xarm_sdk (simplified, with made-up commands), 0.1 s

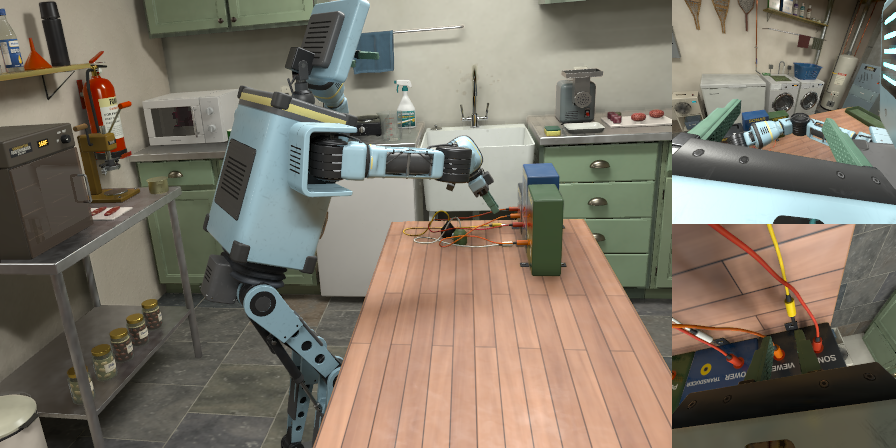R 657 -166 74, 41 -31 -86, 61 79 0, 29. L 329 46 566, 41 -91 -7, -91 -41 -9, 110. Base. Camera -562 -1629 682, 39 87 -32, 90 -43 -8
right.set_servo_cartesian([656.7, -165.7, 74.4, 179.7, 31.2, 142.5])
right.set_gripper_position(228)
left.set_servo_cartesian([329.2, 46.4, 565.8, -126.9, -83.4, -118.9])
left.set_gripper_position(850)
base.move(0.0, 0.0, 0.0)

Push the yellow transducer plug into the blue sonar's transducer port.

right.set_servo_cartesian([659.2, -148.4, 66.6, 180.0, 30.2, 142.6])
left.set_servo_cartesian([329.8, 46.4, 565.4, -127.3, -83.4, -118.5])
